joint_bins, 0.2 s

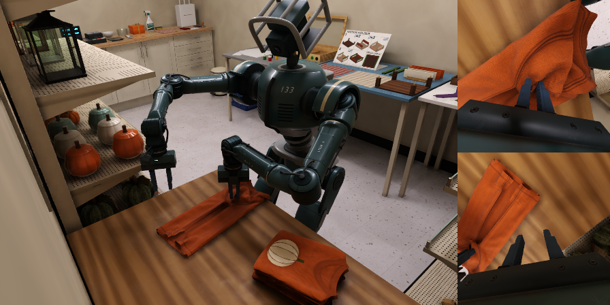R joints 97 25 -103 77 -81 73 -5, 559 -104 933, 8 12 -99, 82 -57 -1, 39. L joints 64 18 -85 112 65 -95 -39, 333 3 834, 1 -1 -100, -76 65 -1, 13. Torso joints 376. Base. Camera 935 746 1551, -54 -69 -49, -76 64 -6

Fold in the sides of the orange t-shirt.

128 128 128 128 128 128 128 91 128 128 128 128 128 128 128 19 128 128 128 128
